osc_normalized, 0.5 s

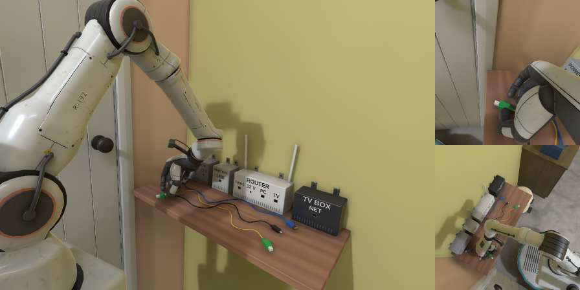R 552 90 832, -30 23 -92, 61 79 -1, 14, tips 24 42 155, 24 92 157, 9 62 106, -14 57 94, -30 56 85. Base. Camera -111 -432 1228, 88 41 -23, 44 -90 5

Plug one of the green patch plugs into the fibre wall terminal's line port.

[0.000, 0.000, -0.083, 0.000, 0.000, 0.000, 0.80, 0.000, 0.000, 0.000, 0.000, 0.000, 0.000, 0.000, 0.000, 0.000, 0.000, 0.000, 0.000, 0.000, 0.000, 0.000, 0.000, 0.000, 0.000]
